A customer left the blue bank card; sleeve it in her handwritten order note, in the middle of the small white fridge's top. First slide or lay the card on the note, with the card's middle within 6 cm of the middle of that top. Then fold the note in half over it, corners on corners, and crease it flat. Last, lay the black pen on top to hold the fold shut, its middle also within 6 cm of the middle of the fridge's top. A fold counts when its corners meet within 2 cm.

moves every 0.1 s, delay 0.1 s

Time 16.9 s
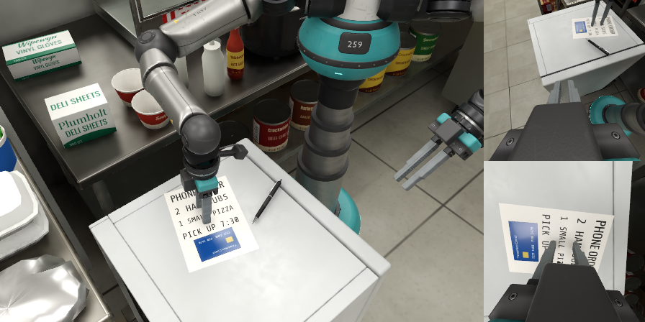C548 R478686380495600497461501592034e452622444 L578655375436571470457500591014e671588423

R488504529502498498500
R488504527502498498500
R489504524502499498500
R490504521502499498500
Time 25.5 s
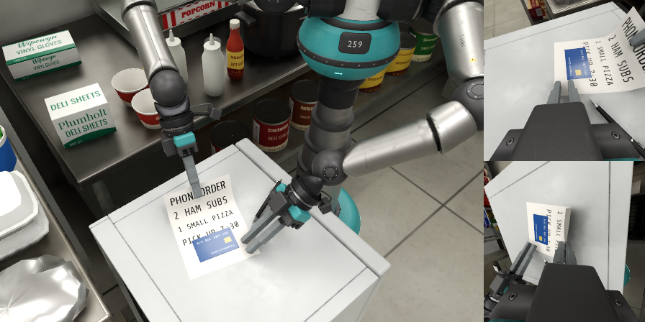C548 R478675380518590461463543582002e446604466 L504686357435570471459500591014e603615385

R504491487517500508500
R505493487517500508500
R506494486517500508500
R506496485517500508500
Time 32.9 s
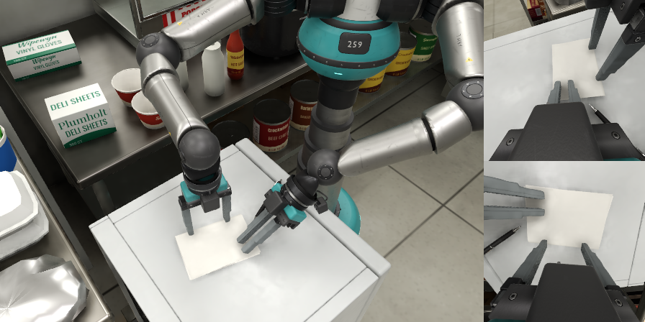C548 R484685368500600500409500459070e458621430 L502686357435570471459500591014e601615385

R500502500
R499494500
R496486498
R487489494
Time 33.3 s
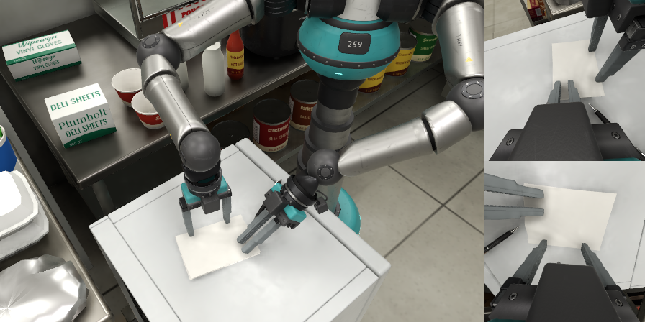C548 R484685368500600500409500459071e458621430 L502686357435570471459500591014e601615385

R480500492
R486510494
R495514498
R499511500
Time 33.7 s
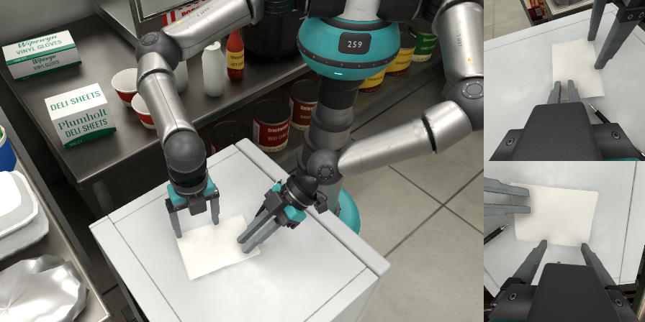C548 R478684366500600500409500459071e458620430 L502686357435570471459500591014e601615385

R500503500
R501494500
R504486501
R514486506e497493502
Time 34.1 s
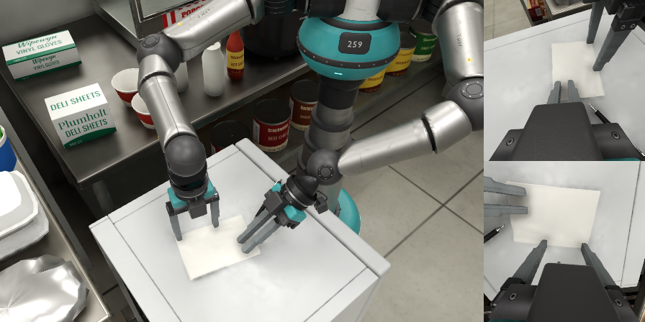C548 R478684366500600500409500459071e458620430 L502686357435570471459500591014e601615385

R525494511e498496502
R528501512
R524507510500500499500
R513513506
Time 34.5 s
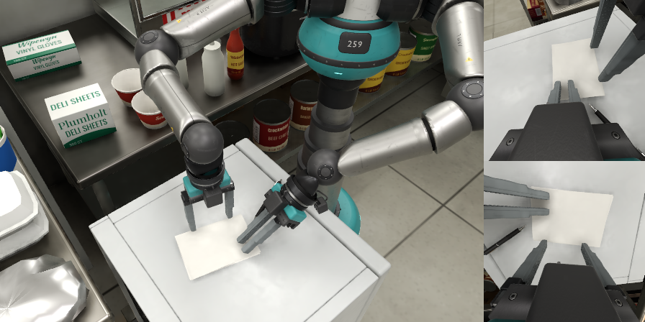C548 R488682370500600500409500459071e458620430 L502686357435570471459500591014e601615385

R504515502
R500510501
hold
hold
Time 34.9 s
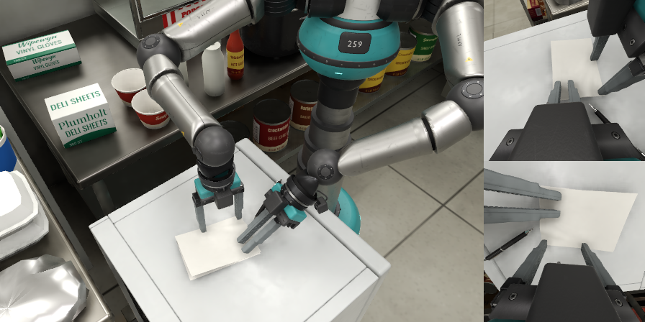C548 R490686371500600499409500459071e458622431 L502686357435570471459500591014e601615385

R500492501 L501489500
R501480501501501500496 L503476500501500499504
R507475504500507500500 L515467500501500498500
R513480508500513500494 L530467501502500496504
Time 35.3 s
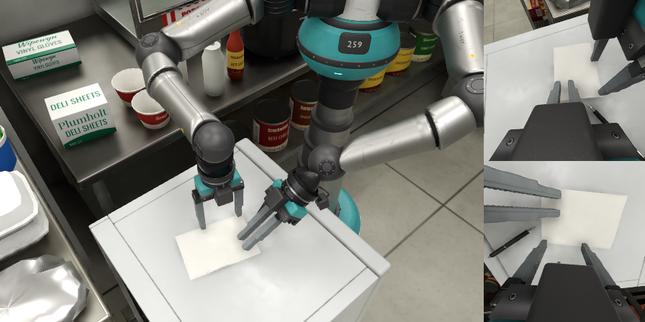C548 R490681371500600500408500461066e457619431 L503679358436571471459500591018e604607384

R516488510500517500500 L540469500502500495500
R517495510500517500497 L544474499502500495505
R517499510501517500500 L547478499503500495500
R518499510501517500496 L549482500503500494505
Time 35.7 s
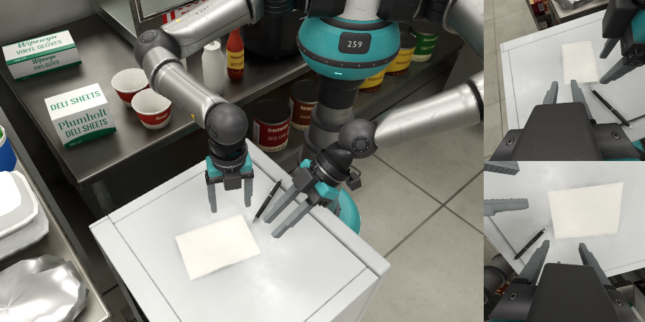C548 R496676375500600499402500481060e457619431 L518668358440575473459501591027e615595384

R517499510500518500500 L550484500503500493500e534472512
R516499511500518500497 L551487500503500493505e535478514
R517499511500517500500 L550487500503500494500e537485516
R518498510500517500496 L549488499503500494503e536490517
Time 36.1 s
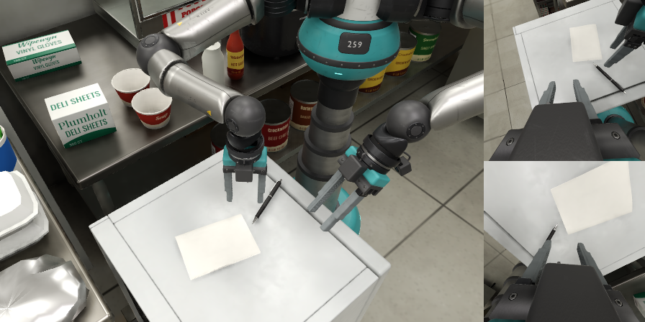C548 R504676380500600500400500508053e458621430 L540661358448582476459500591037e631584390

R518498510500517500500 L543490499503501494500e531494516
R516499510500517500497 L532492500502501496500e522496513
R516499510501517500500 L517496500501500498500e512498507
R515499509501516500500 L506499500e503500502
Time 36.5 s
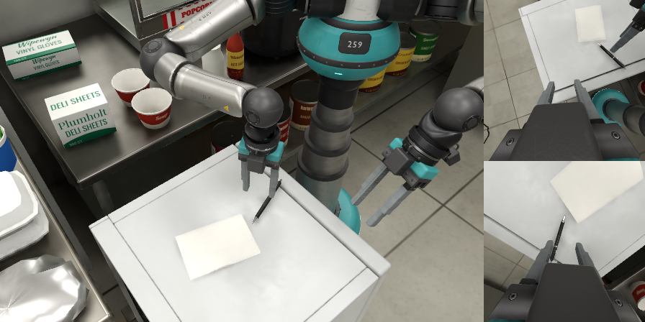C548 R511675385500600499405500533046e460623428 L558656358453586479459500591040e644581397

R509499505500510500500
R503500502
hold
hold
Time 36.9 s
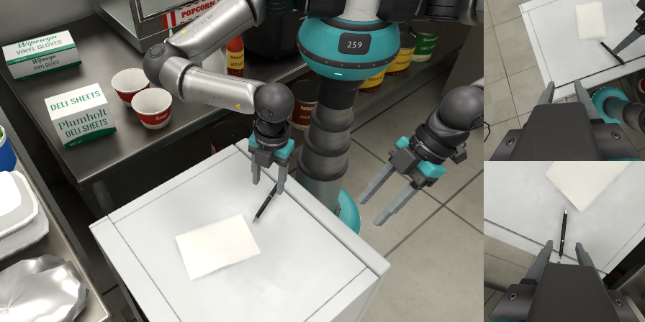C548 R515675387500600500412500547046e461624427 L560656358454586480459500591040e645581397

R501508499500501500493
R502516498500502500490e501503500
R502520498
R501519498
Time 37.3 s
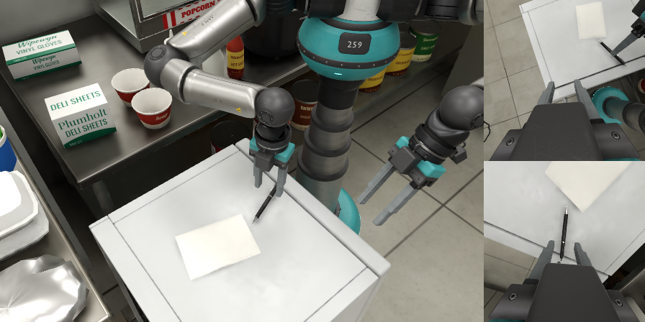C548 R516678387500600500412500548037e462625427 L560656358454586480459500591040e645581397

R500518500
R500514500
R500508500
hold
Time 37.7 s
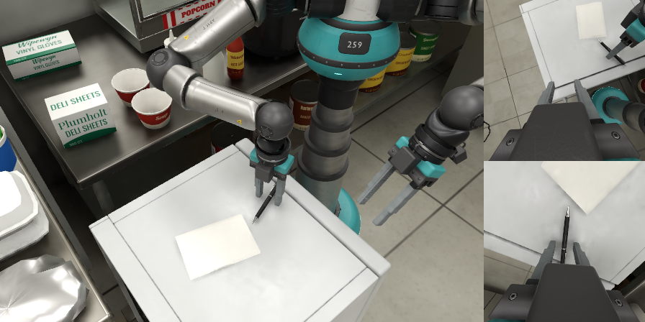C548 R516686386500600500412500548036e463628427 L560656358454586480459500591040e645581397

hold
R500500500500500500470
hold
hold
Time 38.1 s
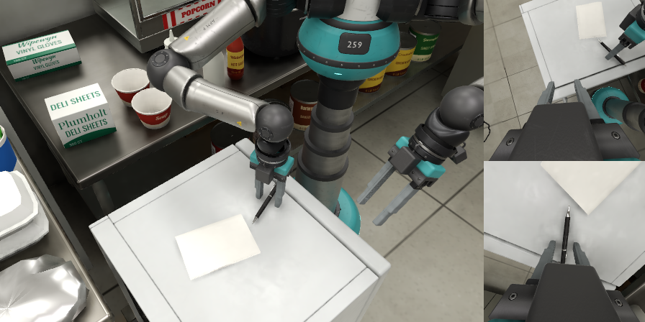C548 R516687386500600500412500548028e463628427 L560656358454586480459500591040e645581397

hold
hold
hold
R500499500
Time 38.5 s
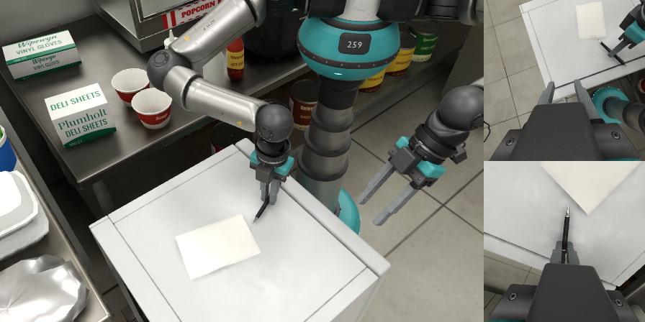C548 R516687386500600500412500548009e463628427 L560656358454586480459500591040e645581397

R500494500
R500487500
R500478500
R499473500
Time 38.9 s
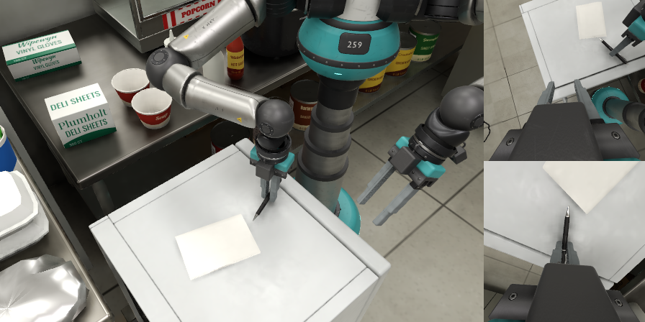C548 R516683387500600500412500548009e462627427 L560656358454586480459500591040e645581397

R500481500
hold
R500500500
hold
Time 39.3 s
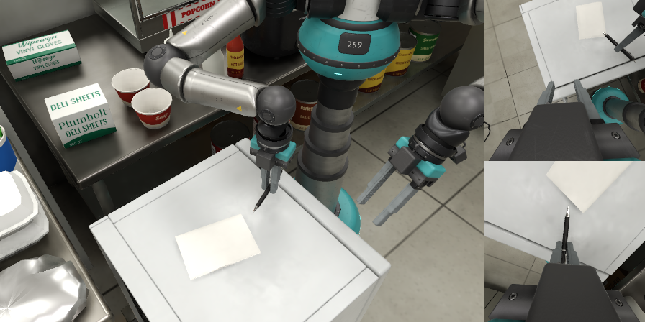C548 R516676386500600500412500548009e462624426 L560656358454586480459500591040e645581397

R498501498500501500500
R492500490500506500500
R484500480500512500500
R478500472500515500500
R475500469500517500500
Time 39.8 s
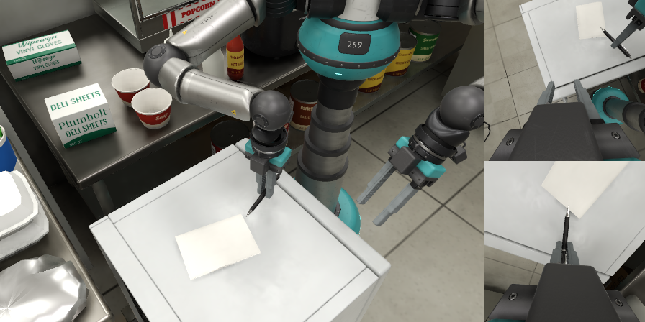C548 R511676381500600500419500559009e462624426 L560656358454586480459500591040e645581397

R475500468499518500500
R475500467499519500500
R475500467500518501500
R474501468500518501500
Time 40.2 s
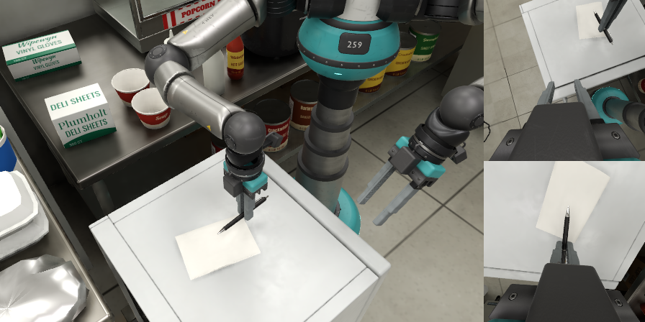C548 R502676368501600500435500576009e463623423 L560656358454586480459500591040e645581397

R476505470499516501500
R479509474499514500500
R487513484499509500500
R495515493499504501500
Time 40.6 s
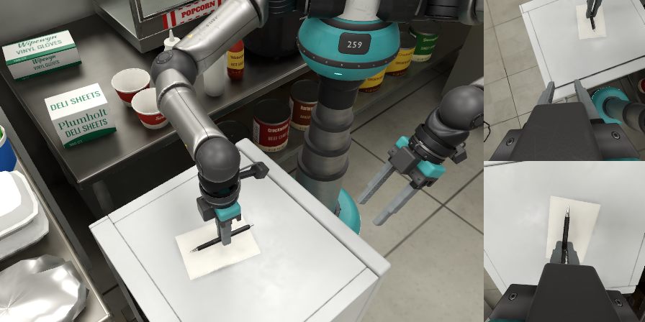C548 R491679354501600501457500590009e468624418 L560656358454586480459500591040e645581397

R499516499e502503499
R500514500500500500517
R500508500
L500500500
